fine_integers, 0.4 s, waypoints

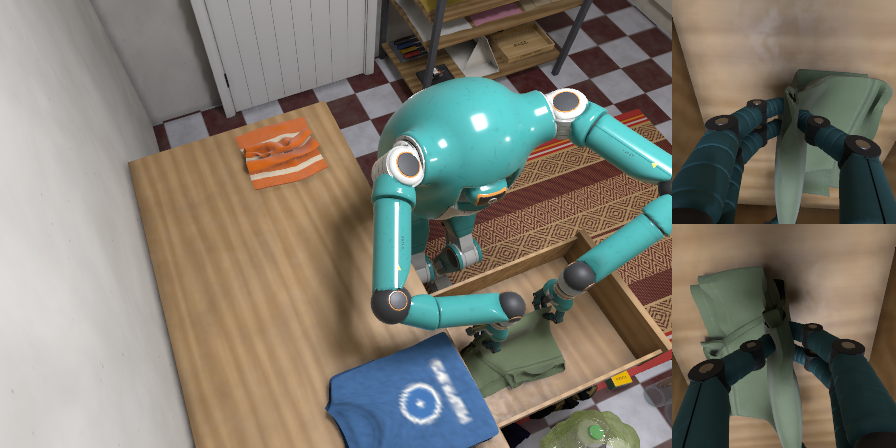R 447 -115 732, -1 -5 -100, -100 1 1, 4, tips 0 -14 144, 12 7 147, -12 8 145. L 437 88 728, -3 -4 -100, 100 0 -3, 6, tips 0 17 145, 12 -5 147, -12 -6 147. Base. Camera 709 -621 2103, -48 16 -86, 37 93 -2
44662,-11497,73202,21859,-21972,475,435,0,-1428,14382,1151,665,14673,-1151,770,14532,43663,8831,72755,22110,22169,-730,551,0,1710,14516,1152,-535,14676,-1151,-568,14722,0,0,0

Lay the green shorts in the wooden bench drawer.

42281,-11501,70435,21720,-21828,318,0,0,782,13217,1152,-1443,13545,-1151,-886,13680,41249,8864,70069,22191,22275,-975,13,0,-996,13133,1152,1503,13573,-1151,1601,13545,-20,-4,3
